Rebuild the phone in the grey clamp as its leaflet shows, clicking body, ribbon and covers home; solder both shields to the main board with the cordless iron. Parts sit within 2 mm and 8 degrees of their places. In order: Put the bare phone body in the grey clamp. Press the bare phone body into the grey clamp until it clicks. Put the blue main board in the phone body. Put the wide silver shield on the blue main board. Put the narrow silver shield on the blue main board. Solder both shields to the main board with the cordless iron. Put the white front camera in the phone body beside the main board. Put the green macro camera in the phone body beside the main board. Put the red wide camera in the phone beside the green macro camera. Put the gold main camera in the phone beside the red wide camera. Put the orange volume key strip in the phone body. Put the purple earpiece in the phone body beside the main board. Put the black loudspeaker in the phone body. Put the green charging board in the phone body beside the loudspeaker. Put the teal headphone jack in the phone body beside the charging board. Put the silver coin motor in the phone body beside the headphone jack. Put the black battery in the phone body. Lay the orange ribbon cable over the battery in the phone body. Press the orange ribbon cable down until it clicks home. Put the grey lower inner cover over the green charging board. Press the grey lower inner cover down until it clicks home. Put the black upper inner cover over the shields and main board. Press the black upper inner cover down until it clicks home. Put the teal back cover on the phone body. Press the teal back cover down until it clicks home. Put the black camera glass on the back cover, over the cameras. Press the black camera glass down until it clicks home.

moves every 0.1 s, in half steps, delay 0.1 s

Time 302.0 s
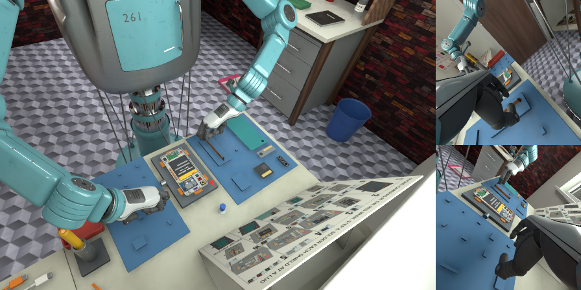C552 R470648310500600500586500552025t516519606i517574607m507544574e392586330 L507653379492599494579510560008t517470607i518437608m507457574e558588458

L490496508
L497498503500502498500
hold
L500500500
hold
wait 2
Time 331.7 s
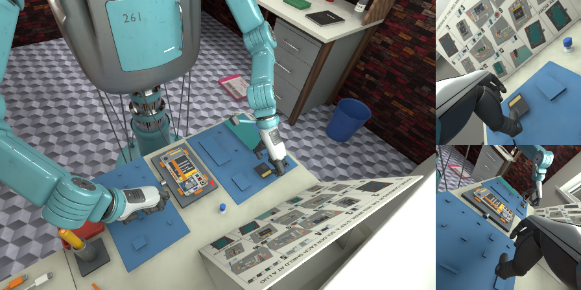C552 R470648310500600500586500552025t516519606i517574607m507544574e392586330 L551653354500600500441500581030t516484607i516422608m506457574e544601446

hold
L500512500
L500524502
L499532504
L500530502498500500500
L500524500
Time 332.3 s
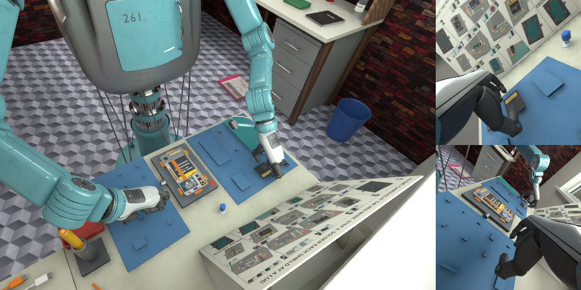C552 R470648310500600500586500552025t516519606i517574607m507544574e392586330 L551658354500600500441500581030t516484607i516422608m506457574e543602446

L500516500
hold
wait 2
Lt500498499i500503500
Lt500499500i500502499
Lt500494499i501507498m500500498
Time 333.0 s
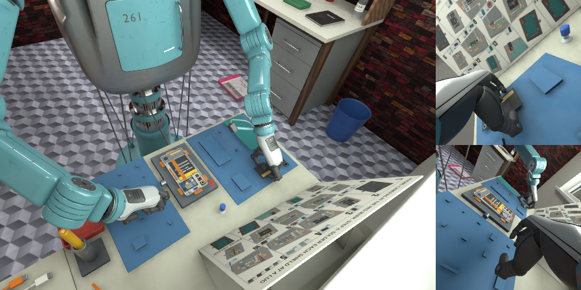C552 R470648310500600500586500552025t516519606i517574607m507544574e392586330 L551661354500600500441500581030t516484607i516422608m506457574e541603447

Lt500498500i500502500m500499500
Lt501494498i501505499m500500498
L500502500t501499499i500499501m500500501
L500502500
L500498500
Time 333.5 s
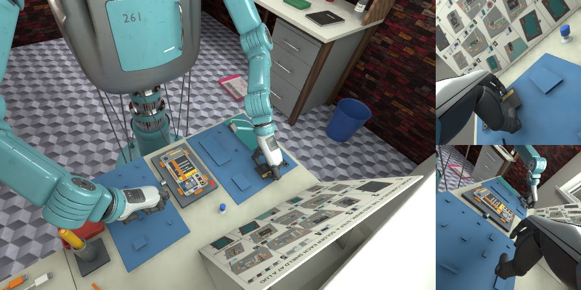C552 R470648310500600500586500552025t516519606i517574607m507544574e392586330 L551661354500600500441500581022t516479606i517428606m506456573e541603447

L500494500
L500490500
L500488500
hold
hold
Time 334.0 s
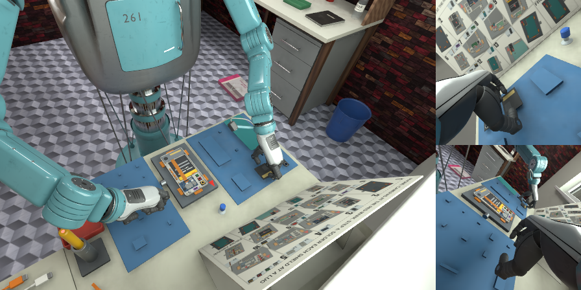C552 R470648310500600500586500552025t516519606i517574607m507544574e392586330 L551659354500600500441500581025t517481606i516425608m506457574e542603447

L500500500
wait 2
L500500498500504500500t499503501i499497500
L503502495500508500500
L503506497502508500500
L500510498
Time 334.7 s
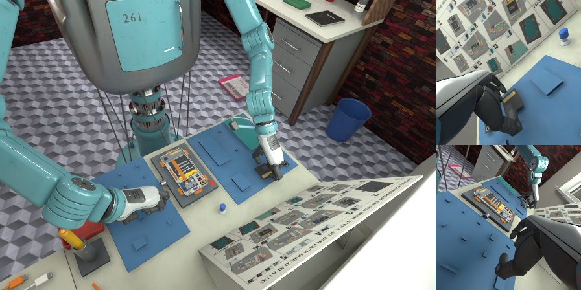C552 R470648310500600500586500552025t516519606i517574607m507544574e392586330 L551659353500600500444500583029t516483607i516422608m506456574e542602447

L500510500
L500508500
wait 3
Lt500498500i500502500
hold
Lt501493498i501506498m500500498
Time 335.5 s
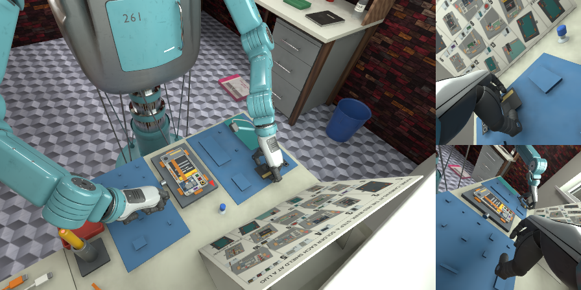C552 R470648310500600500586500552025t516519606i517574607m507544574e392586330 L551661353500600501445499583029t516483607i516423608m506456574e542602446

Lt500498499i500501499m500500501
Lt501495499i501505499m500500498
Lt500501500i500501500m500500501
Lt500498500i500503500m500500499
L500496500t500496499i501505499m500500497
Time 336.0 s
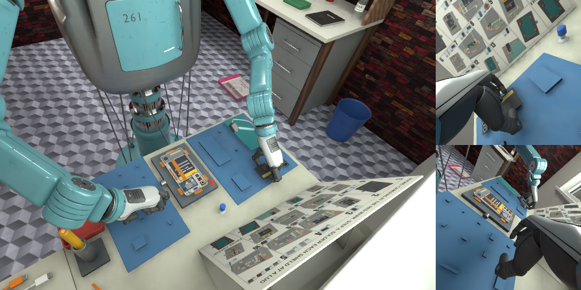C552 R470648310500600500586500552025t516519606i517574607m507544574e392586330 L551661353500600501445499583026t516482607i516424607m506457573e542602446

L500492500
L500490500m500500497
L500490500i500504499m500500497
Lm500500497
L502496500t500497499m500500497
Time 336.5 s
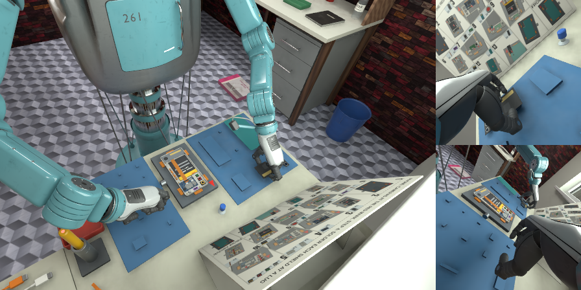C552 R470648310500600500586500552025t516519606i517574607m507544574e392586330 L551659353500600500445500583026t517481607i516424608m506456569e543602446

Lm500500497
L500500500i501503499m500499498
hold
hold
Lm500500501
hold
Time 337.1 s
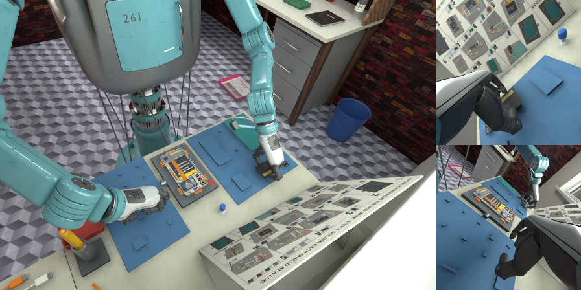C552 R470648310500600500586500552025t516519606i517574607m507544574e392586330 L551659353500600501445499583026t517481606i517424608m506455565e543602446

L500498500
L500484500
L494472499499500498500
L473472491499498498500i500504499
L446478485
